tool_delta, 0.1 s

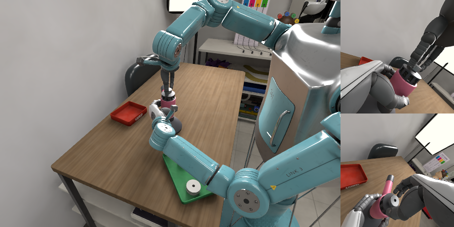R -7 346 638, -1 100 0, 15 0 99, 41, tips 16 19 125, 24 74 125, 6 75 126. L -6 425 639, 53 22 82, 84 0 -55, 52, tips 15 -14 124, 21 -81 125, 4 -81 125. Base. Camera 541, 0 59 81, 100 0 0

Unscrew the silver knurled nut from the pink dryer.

R500501499500499499487t500507500i500495500m500494500 L500500500500500500485t503464490i499525495m500515496
